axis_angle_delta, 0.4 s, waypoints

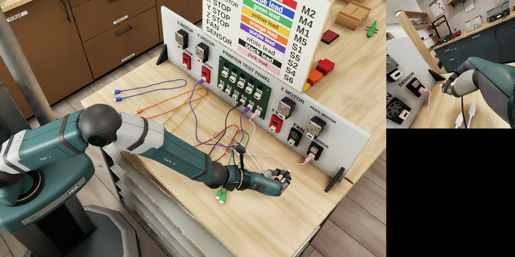R 579 596 83, 7 91 -41, 100 -8 -1, 1, tips 15 35 125, 16 57 125, 7 45 63. Base. Camera 779 20 1009, -45 43 -78, 70 72 -1

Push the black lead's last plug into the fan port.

position: 0.0 -0.1 0.0; rotation: 0.79 -0.61 0.12 0.2; gripper: 0.0; thumb: 0.1 1.4 -0.4; index: 0.2 -1.3 -0.5; middle: 0.0 0.0 0.0
base: -2.7 0.0 -0.2
